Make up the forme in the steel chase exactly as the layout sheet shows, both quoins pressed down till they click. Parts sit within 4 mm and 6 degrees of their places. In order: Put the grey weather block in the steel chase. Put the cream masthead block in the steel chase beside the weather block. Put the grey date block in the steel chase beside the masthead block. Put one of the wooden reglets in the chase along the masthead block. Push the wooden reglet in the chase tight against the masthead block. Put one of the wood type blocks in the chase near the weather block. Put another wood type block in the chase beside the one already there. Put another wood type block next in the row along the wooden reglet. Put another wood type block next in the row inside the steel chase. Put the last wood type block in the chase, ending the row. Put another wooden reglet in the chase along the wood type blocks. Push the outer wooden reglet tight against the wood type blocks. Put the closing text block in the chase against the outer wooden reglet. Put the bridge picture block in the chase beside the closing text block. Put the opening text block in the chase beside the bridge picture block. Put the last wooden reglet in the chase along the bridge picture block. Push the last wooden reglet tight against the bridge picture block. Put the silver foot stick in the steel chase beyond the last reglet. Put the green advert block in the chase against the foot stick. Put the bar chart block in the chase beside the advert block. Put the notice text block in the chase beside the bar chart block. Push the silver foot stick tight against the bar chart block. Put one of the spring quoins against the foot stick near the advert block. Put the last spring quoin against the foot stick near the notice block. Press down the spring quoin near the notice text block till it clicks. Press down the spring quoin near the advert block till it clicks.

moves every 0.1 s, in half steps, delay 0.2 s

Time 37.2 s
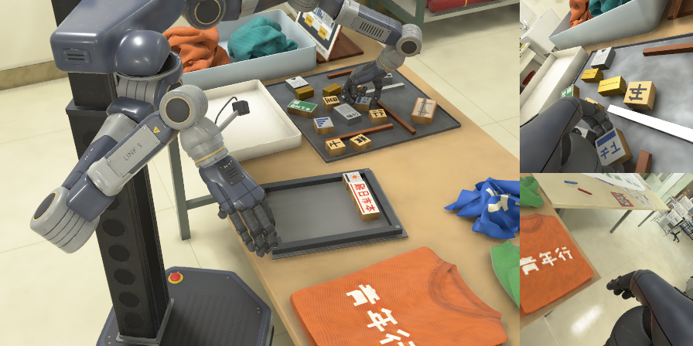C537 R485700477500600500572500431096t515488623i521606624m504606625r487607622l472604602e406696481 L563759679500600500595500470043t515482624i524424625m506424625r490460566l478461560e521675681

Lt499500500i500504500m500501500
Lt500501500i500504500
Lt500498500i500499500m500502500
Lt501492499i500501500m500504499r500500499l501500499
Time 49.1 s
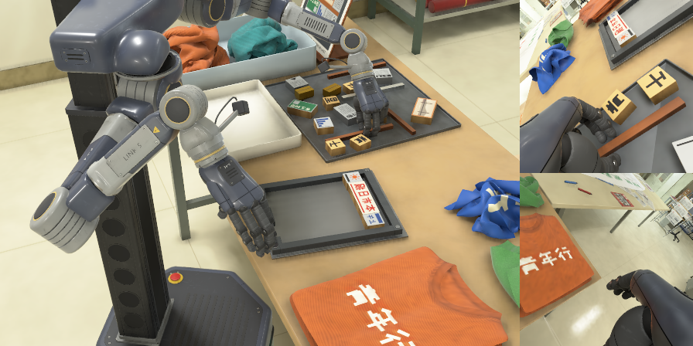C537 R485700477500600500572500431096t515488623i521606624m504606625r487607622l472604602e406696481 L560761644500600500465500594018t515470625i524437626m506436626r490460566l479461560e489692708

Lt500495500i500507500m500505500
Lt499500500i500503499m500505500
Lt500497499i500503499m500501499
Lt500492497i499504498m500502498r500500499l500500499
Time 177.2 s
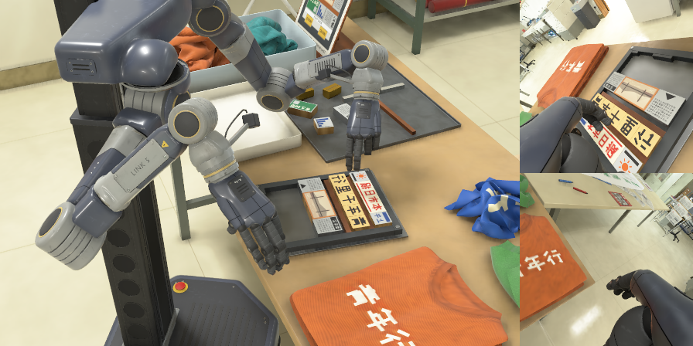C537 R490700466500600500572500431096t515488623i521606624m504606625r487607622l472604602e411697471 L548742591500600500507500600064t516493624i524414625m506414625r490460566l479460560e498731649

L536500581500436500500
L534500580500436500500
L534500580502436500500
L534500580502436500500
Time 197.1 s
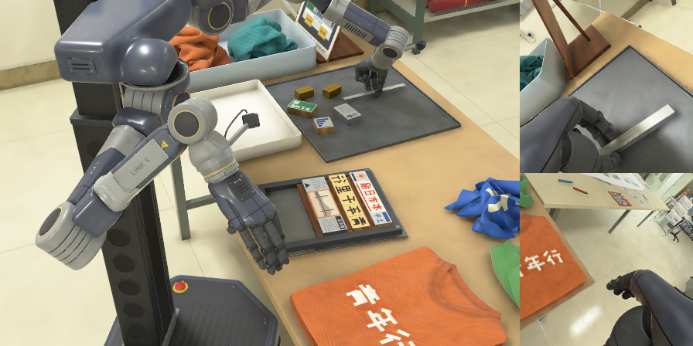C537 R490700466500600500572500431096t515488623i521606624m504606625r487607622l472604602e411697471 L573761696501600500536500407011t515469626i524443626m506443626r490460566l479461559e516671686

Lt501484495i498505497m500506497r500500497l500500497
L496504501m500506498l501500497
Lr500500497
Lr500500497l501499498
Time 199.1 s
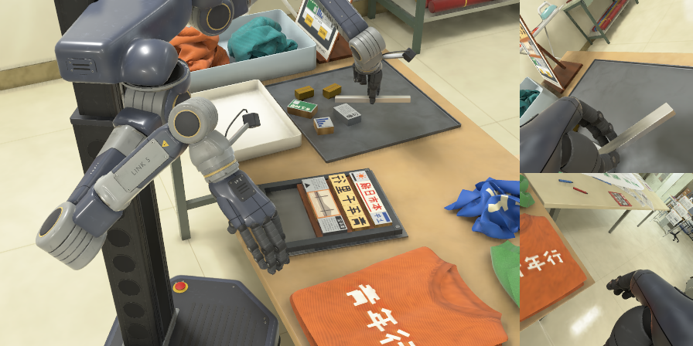C537 R490700466500600500572500431096t515488623i521606624m504606625r487607622l472604602e411697471 L564742649503600499474500403010t515468625i524443625m507443626r490458556l478459551e520652679

L477498379499548498500e534502442
L477498379498546500500e534506436
L477498379498546500500e532510434
L477500379499546498500e530510433
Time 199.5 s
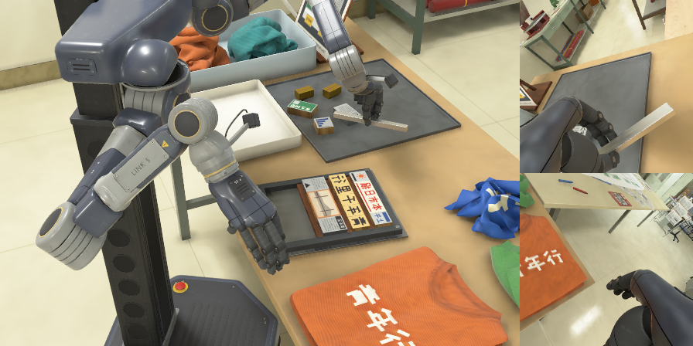C537 R490700466500600500572500431096t515488623i521606624m504606625r487607622l472604602e411697471 L559742621503600498441500419010t515468625i524443625m507443626r490458556l478459551e527653666

L477500381499546498500e526510428
L478498386498544500500e519506429
L480498394496540499500e514510440
L485498424496530499500e508506457
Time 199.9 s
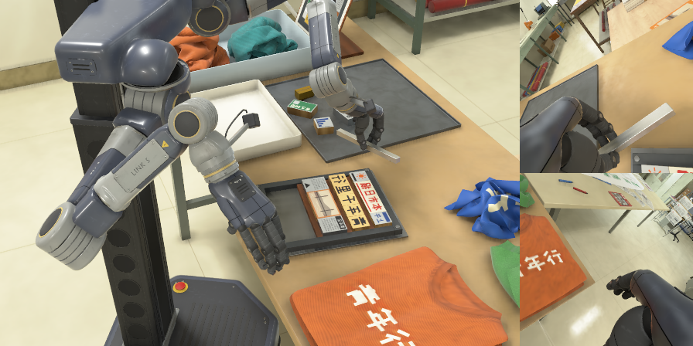C537 R490700466500600500572500431096t515488623i521606624m504606625r487607622l472604602e411697471 L554742594503600496417500444010t515468625i524443625m507443626r490458556l478459551e533655650

L490498454498520500500
L494498480
hold
hold
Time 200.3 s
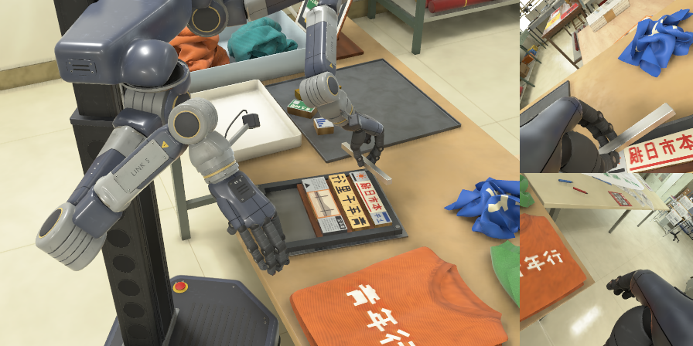C537 R490700466500600500572500431096t515488623i521606624m504606625r487607622l472604602e411697471 L552742582503600494409500459010t515468625i524443625m507443626r490458556l478459551e534656643

Lt502487496m499507497r500499499
hold
hold
hold
L499498504
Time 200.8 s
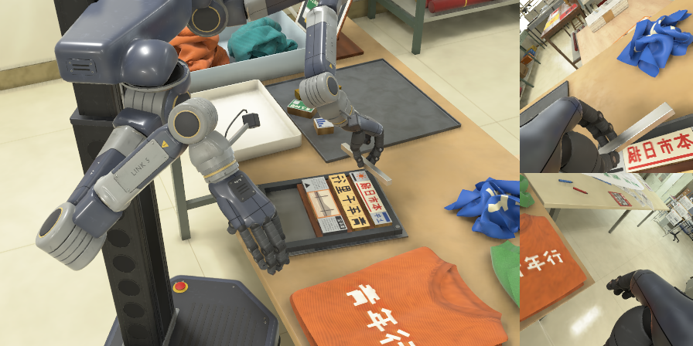C537 R490700466500600500572500431096t515488623i521606624m504606625r487607622l472604602e411697471 L552742582503600494409500459010t515468625i524443625m506443626r490457556l478459551e534656643

hold
hold
hold
B497499497
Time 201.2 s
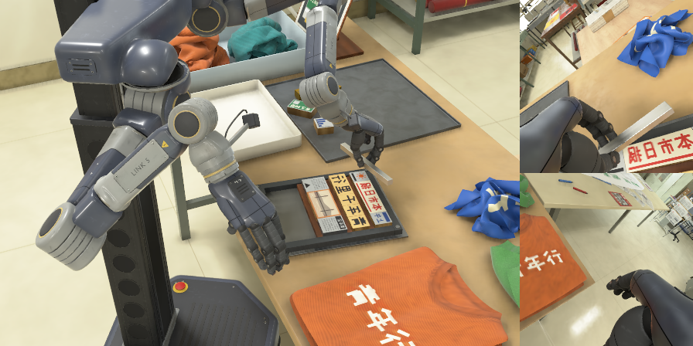C537 R490700466500600500572500431096t515488623i521606624m504606625r487607622l472604602e411697471 L552742582503600494409500458010t515468625i524443625m506444626r490457556l478459551e534656643

B486498488
B471498476
B458497465
B449496457
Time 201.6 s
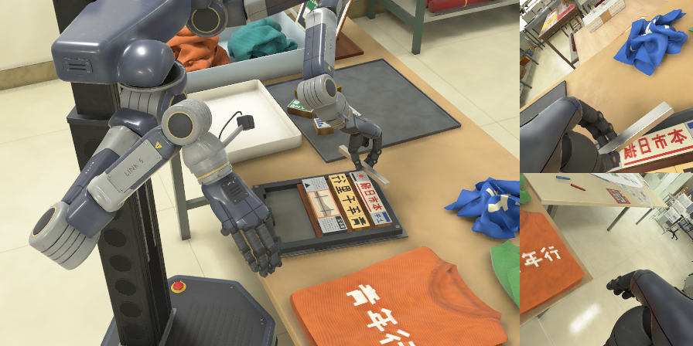C537 R481700464499600500569501428096t515488623i521606624m504606625r487607622l472604602e400697473 L547743578502600494408499462010t515468625i524443625m506443626r490457556l478459551e530656640

B444495452
B444496452
Lt500487496 B449496457
B458497464
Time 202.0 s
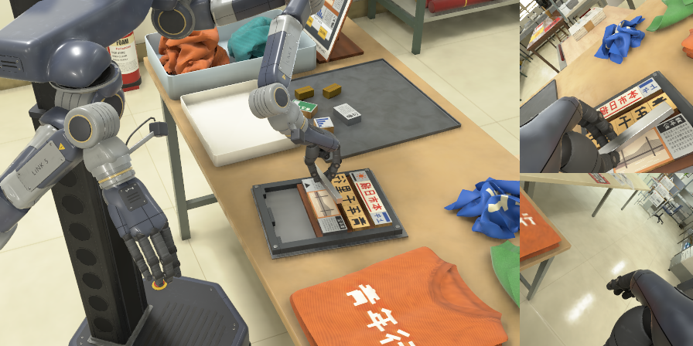C537 R436700462500600500558500419096t515488623i521606624m504606625r487607622l472604602e360697481 L519742565502600494403500475010t515468625i524443625m506444626r490457556l478459551e513656628

B470498474
B485499487
hold
hold
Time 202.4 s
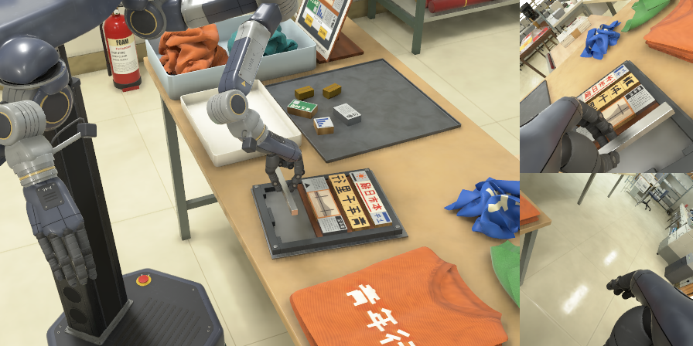C537 R412699464501600500552500414096t515488623i521606624m504606625r487607622l472604602e338697488 L502741560502600494401501483010t515468625i524443625m506443626r490457556l478459551e502656623

hold
hold
hold
hold
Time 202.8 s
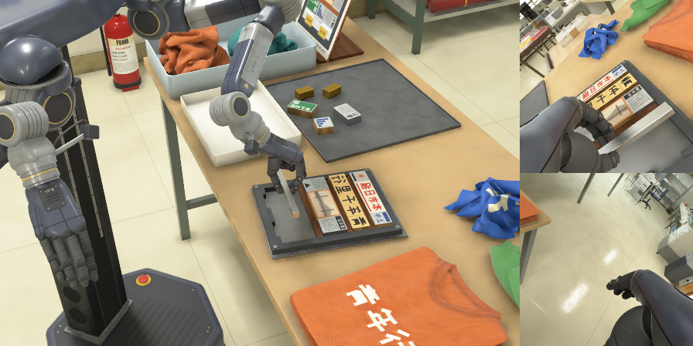C537 R415700463500600500552500415096t515488623i521606624m504606625r487607622l472604602e339697488 L505742559501600494401500483010t515468625i524443625m506443626r490457556l478459551e502656622

hold
hold
L500514502498502500500
L500532502494502499500
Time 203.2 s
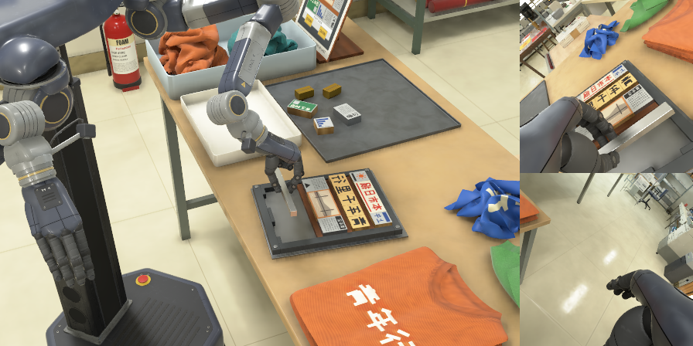C537 R414700463500600500552500414096t515488623i521606624m504606625r487607622l472604602e338697488 L504742559501600494401500483010t515468625i524443625m506443626r490457556l478459551e502656622

L500550500490504498500
R497498503 L502560500490506500500e502538499
L501552502494504501500e501528496
L499536504
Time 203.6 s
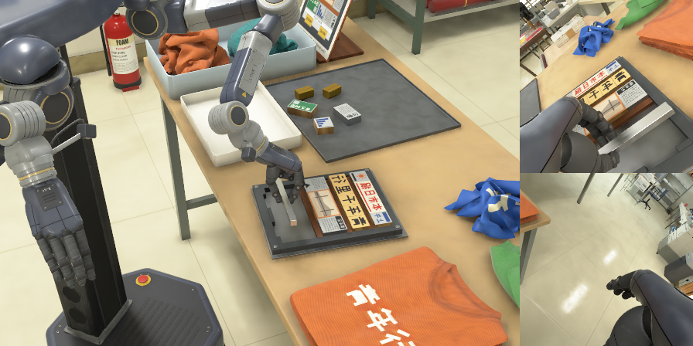C537 R414700463500600500552500414096t515488623i521606624m504606625r487607622l472604602e338697488 L504753558501599488401500486010t515468625i524443625m506443626r490457556l478459551e503663623

L496518507
L496504509
L499502506504500499500
L500506502506498499500
